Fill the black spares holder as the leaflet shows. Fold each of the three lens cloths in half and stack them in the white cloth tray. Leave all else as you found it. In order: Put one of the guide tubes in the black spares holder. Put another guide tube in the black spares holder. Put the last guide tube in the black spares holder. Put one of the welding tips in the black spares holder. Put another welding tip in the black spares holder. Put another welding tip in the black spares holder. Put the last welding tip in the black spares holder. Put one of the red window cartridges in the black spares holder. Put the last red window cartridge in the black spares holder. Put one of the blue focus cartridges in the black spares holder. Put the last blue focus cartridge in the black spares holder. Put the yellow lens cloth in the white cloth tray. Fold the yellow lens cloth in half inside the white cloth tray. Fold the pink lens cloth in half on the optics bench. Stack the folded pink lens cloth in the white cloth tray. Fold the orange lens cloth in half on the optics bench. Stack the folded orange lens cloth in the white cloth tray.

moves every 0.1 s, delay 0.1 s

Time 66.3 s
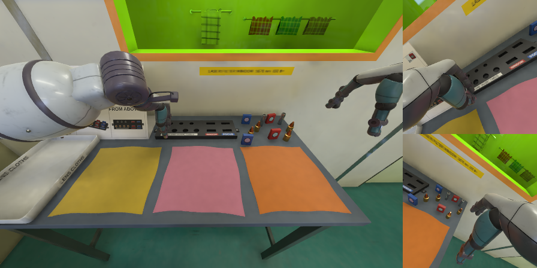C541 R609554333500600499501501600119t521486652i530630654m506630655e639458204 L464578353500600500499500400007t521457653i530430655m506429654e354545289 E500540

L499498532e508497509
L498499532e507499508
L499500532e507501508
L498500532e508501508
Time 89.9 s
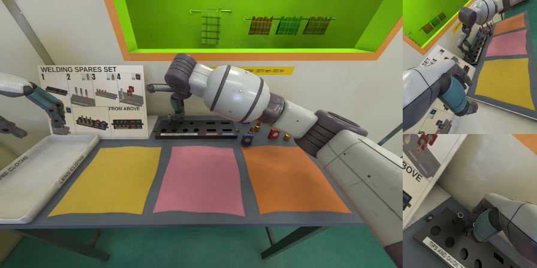C541 R472586381500600500482500598006t522544653i530569654m506572654e584561320 L387554325500600500424500436050t521477653i530407655m505407654e324532210 E500540

R501505500
R501505500
R500504500
hold
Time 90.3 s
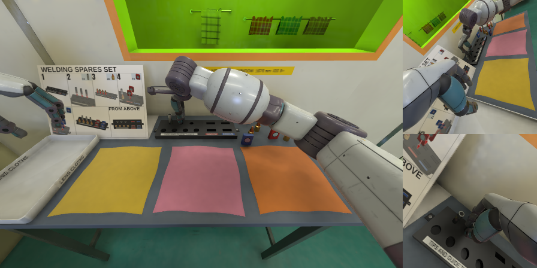C541 R472588381500600500482500598006t522544653i530569654m506572654e584562319 L387554325500600500424500436050t521477653i530407655m505407654e324532210 E500540

R500500500
hold
Ri499494498m501494497
hold
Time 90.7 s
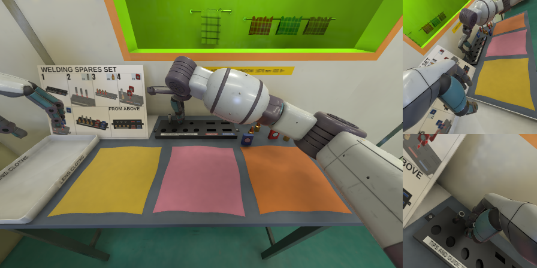C541 R472588381500600500482500598006t522544653i530569654m506572654e584562319 L387554325500600500424500436050t521477653i530407655m505407654e324532210 E500540

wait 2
Rt501506498i500497499m500497499
Rt501500500i501500500m500499500
Rt500499500i500501500m500501500
hold
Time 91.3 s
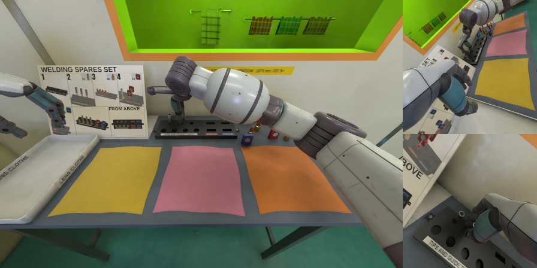C541 R472588381500600500482500598008t522543653i530570654m506573654e584562319 L387554325500600500424500436050t521477653i530407655m505407654e324532210 E500540

Rt500499500i499501500m500501500
Ri500502500m500501500
Rt500495500i500506500m500505500
Rt499490500i500513500m500510500
hold
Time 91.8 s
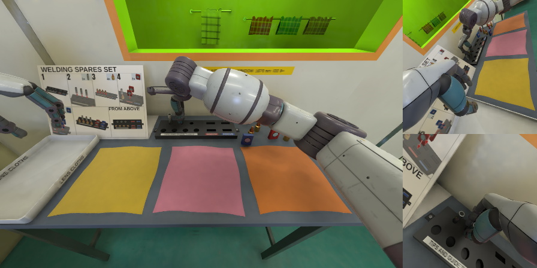C541 R472588381500600500482500598013t522541653i530573654m506575654e584562319 L387554325500600500424500436050t521477653i530407655m505407654e324532210 E500540

Rt499495500i500506500m500505500
Rt500499500m500501500
hold
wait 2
R500496500t500498500i500502500m500501500
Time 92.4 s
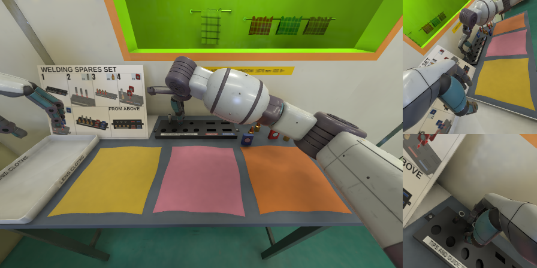C541 R472588381500600500482500598030t521532653i529583654m506584654e584562319 L387554325500600500424500436050t521477653i530407655m505407654e324532210 E500540

R500491500
R500484500
R500478500m500501500
R500470500
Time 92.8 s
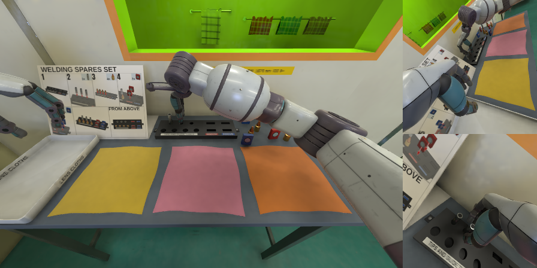C541 R473582381500600500482500598034t521531653i530585654m506585654e584559320 L387554325500600500424500436050t521477653i530407655m505407654e324532210 E500540

R502466500e499480504
R515466501e510481500
R529470501e521484496
R545482502500502500500e533493490
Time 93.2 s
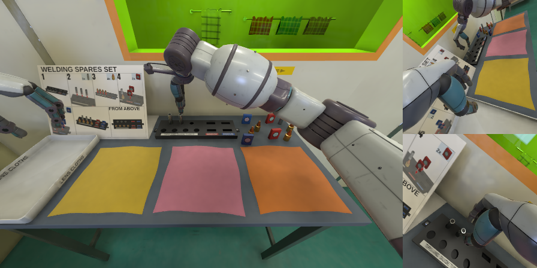C541 R476570382500600501482499598034t521531653i530585654m506585654e585554321 L387554325501600500424500436050t521477653i530407655m505407654e324533210 E500540

R553493502499503500500e540499485
R557499503499504500500e542502482
R556500503499504500500e542502480
R556500503500504500500e541502479
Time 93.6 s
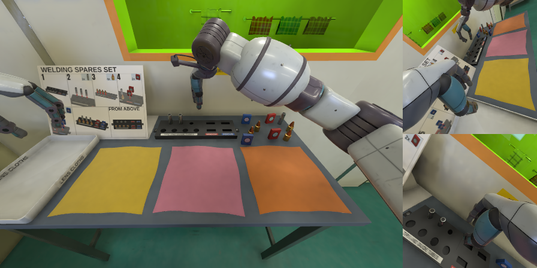C541 R497567382500600500486500599034t521531653i530585654m506585654e599552315 L387554325501600500424500436050t521477653i530407655m505407654e324532210 E500540

R557500502500504500500e541501477
R557501502500504500500e539501476
R557500503499504500500e537500475
R556500503499504499500e534501475
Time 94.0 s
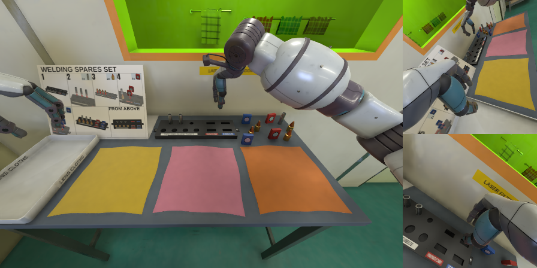C541 R519567383499600501492499600034t521531653i530585654m506585654e616553306 L387553325501600500424500436050t521477653i530407655m505407654e324532210 E500540

R556500503500504499500e533499474
R556500502500504500500e533499472
R557500502500504500500e531498472
R557500502500504500500e529498472
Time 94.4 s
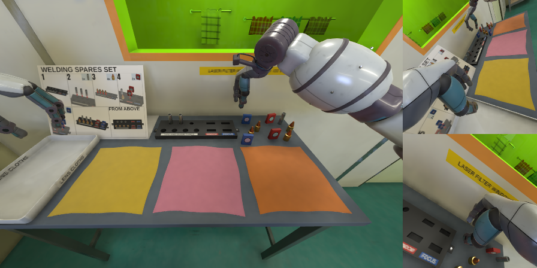C541 R542567384499600500497500600034t521531653i530585654m506585654e630553295 L387554325501600500424500436050t521477653i530407655m505407654e324532210 E500540

R556500503500504500500e527497472
R556500503500504500500e525497472
R557500503500504499500e524497472
R557500502500504499500e522496473
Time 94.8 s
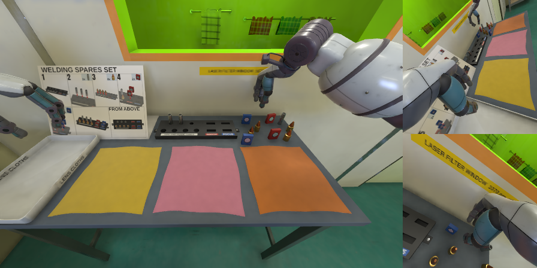C541 R565568385499600500503500600034t521531653i530585654m506585654e641552283 L387554325501600500424500436050t521477653i530407655m505407654e324532210 E500540

R556500502500504500500e520496474
R554502502500503500500e518496475
R550507502e516498476
R537517502
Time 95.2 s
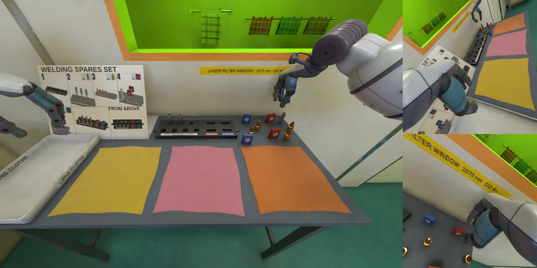C541 R587568386500600500507500600034t521531653i530585654m506585654e649551272 L387554325501600500424500436050t521477653i530407655m505407654e324532210 E500540

R522527501
R508530501
R502526501
R500519500
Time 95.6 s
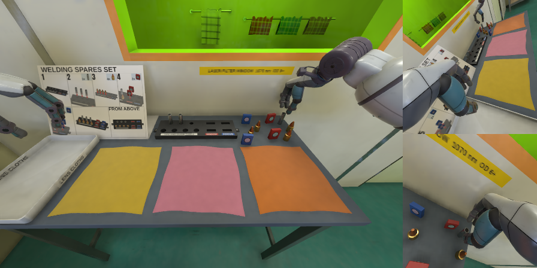C541 R595578386500600500507500600034t521531653i529585654m506585654e653553265 L387554325500600500424500436050t521477653i530407655m505407654e324532210 E500540

R500512500
R500506500
hold
hold
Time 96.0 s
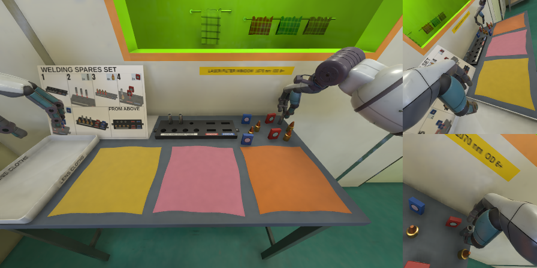C541 R595582386500600500507500600034t521531653i529585654m506585654e653555264 L387554325500600500424500436050t521477653i530407655m505407654e324532210 E500540

hold
R500502500t500503500i500498500m500497500
R500504500500501500500t500502500i501500500m500499500
R499508500t501506499i500497499m500498499
R499511500t500501500i500499500m500499500
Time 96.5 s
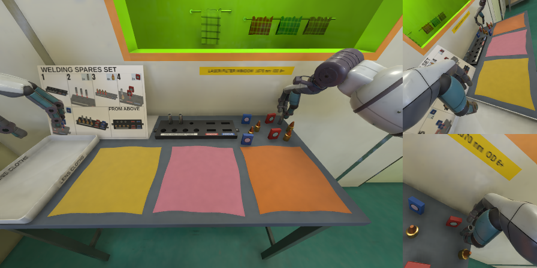C541 R595583386500600500508500600031t521533653i530584654m506584654e653555264 L387554325500600500424500436050t521477653i530407655m505407654e324532210 E500540

R499513500t500501500
R500512500t500505499i500497500m500498500
R500509500t500499500i500500501m500499500
R500506500500501500500t500501500i500499500
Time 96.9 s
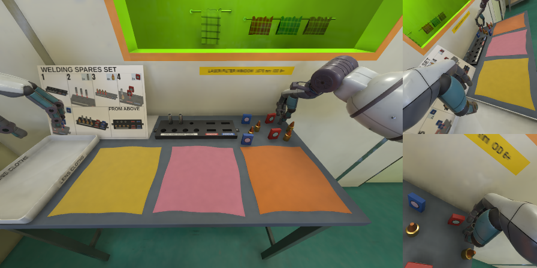C541 R595588386500600500508500600025t522537652i530582654m506582654e653557264 L387554325500600500424500436050t521477653i530407655m505407654e324532210 E500540

R500503500t500497501i500501500
Rt500498501e501497499
hold
hold
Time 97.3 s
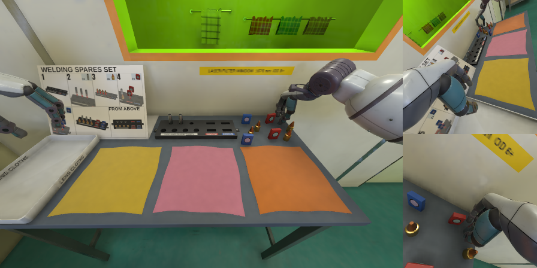C541 R595589386500600500509500600028t521534653i530582654m506582654e653557264 L387554325500600500424500436050t521477653i530407655m505407654e324533210 E500540

hold
Rt500504500i500498500m500497500
Rt500505500i500497500m500496500
Rt500505500i500497500m500496500
Rt500505500i500496500m500496500
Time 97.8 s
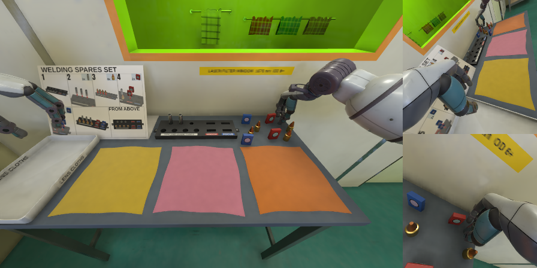C541 R595589386500600500509500600023t522536653i530581654m506580654e653557264 L387554325500600500424500436050t521477653i530407655m505407654e324532210 E500540

Rt500504500m500496500
Rt500504500i500496500m500495500
Rt500504500i500496500m500495500
Rt500504500i500496500m500495500
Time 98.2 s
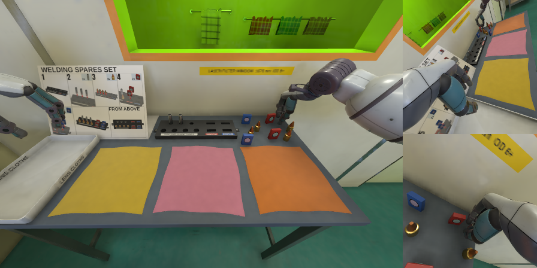C541 R595589386500600500509500600014t522542653i530577654m506575654e653557264 L387554325500600500424500436050t521477653i530407655m505407654e324532210 E500540

Rt500499500i500496501m500501500
Ri500496500
Ri500497500
Rt500508498i500498499m500496499
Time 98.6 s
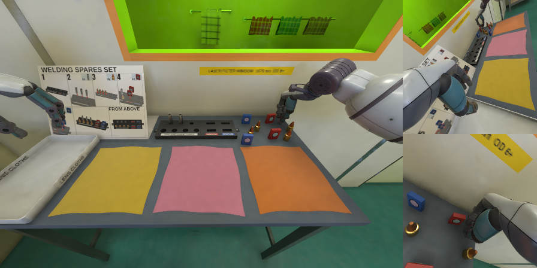C541 R595589386500600500509500600011t522541654i530572655m506574655e653557264 L387554325500600500424500436050t521477653i530407655m505407654e324532210 E500540

Rt500511497i500497498m500495498
Rt500509498m500495499
Rt500508498i500496499
Rt500509498i500495499m501494498
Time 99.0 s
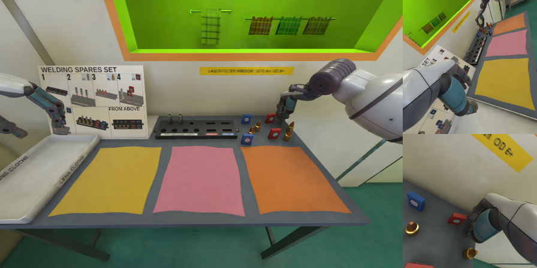C541 R595589386500600500509500600007t522544653i530571654m505574655e653557263 L387554325500600500424500436050t521477653i530407655m505407654e324532210 E500540

hold
Rt500509497i500496498
hold
hold
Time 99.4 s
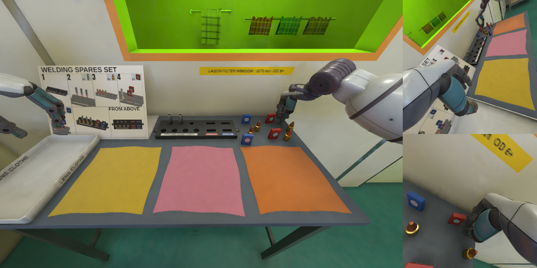C541 R595589386500600500509500600006t522544653i530569654m506574655e653557264 L387554325500600500424500436050t521477653i530407655m505407654e324532210 E500540

R500497500
R500492500
R500485500
R500480500
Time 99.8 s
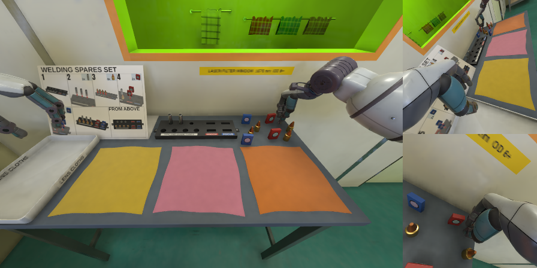C541 R595587386500600500509500600006t522545653i530569653m506574655e653556264 L387554325500600500424500436050t521477653i530407655m505407654e324532210 E500540

R500473500
R498467500
R490464499t500510497i499497499m500493497
R479467498499499500500t500511497i499496499e493489515
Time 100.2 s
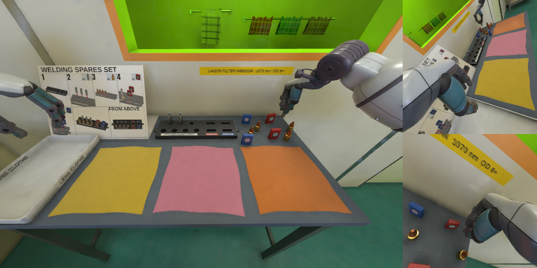C541 R595576386500600500509500600006t522545653i530569653m506574655e653554266 L387554325500600500424500436050t521477653i530407655m505407654e324532210 E500540

R464478498t500513496m500492496
R453490498500498500500i500495498
R448499498500497500500i500494498
R449501498e481503525
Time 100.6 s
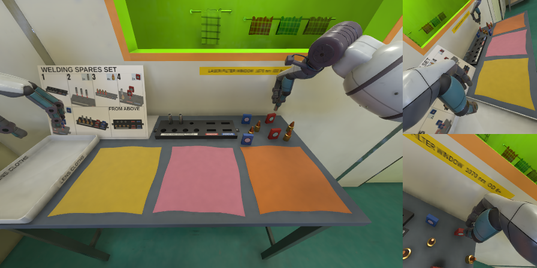C541 R580568385500600500507500600005t522545653i530569653m505573655e648552273 L387554325500600499424500436050t521477653i530407655m505407654e324532211 E500540

R448500498500498500500e480500526
R448500497500498500500t500511497i500497499
R448500497500497500500t500513496i499496499
R448500498m501492497
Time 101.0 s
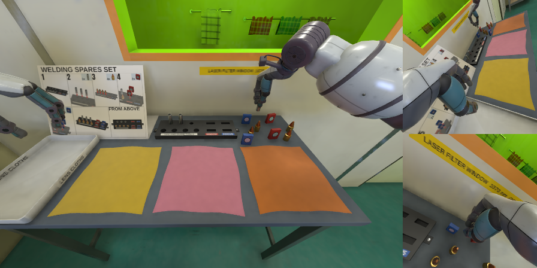C541 R559569384500600500504500600005t522545653i530569653m505573655e641553284 L387554325500600499424500436050t521477653i530407655m505407654e324532211 E500540

R448500498500498500500
R448500498500497500500e473500526
R448500497500497500500e471498526
R448499497500498500500e469499526
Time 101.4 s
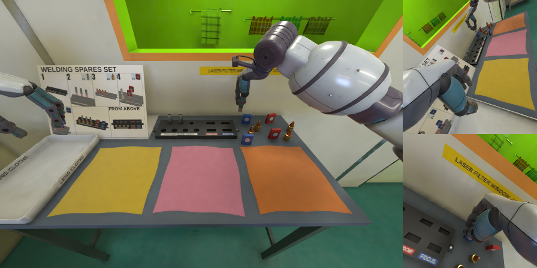C541 R538569384500600500500500600005t522545653i529569654m505573655e630554295 L387554325500600499424500436050t521477653i530407655m505407654e324532210 E500540

R448499497500498500500e466500526
R448500498500498500500t500510497i500497499e466500524
R449500498500497500500t499508497i500498499e465499523
R448500498e464499522
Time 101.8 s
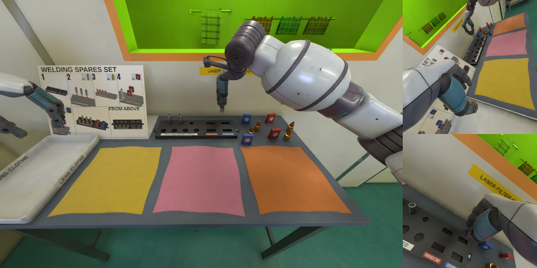C541 R517569383500600500498500600005t522545653i530569654m505573655e617554305 L387554325500600499424500436050t521477653i530407655m505407654e324533211 E500540

R448500497500498500500e462499522
R448500497500498500500i500499500m501493497e462499520
R451503498e462500518
R455507498501499501500e466502514
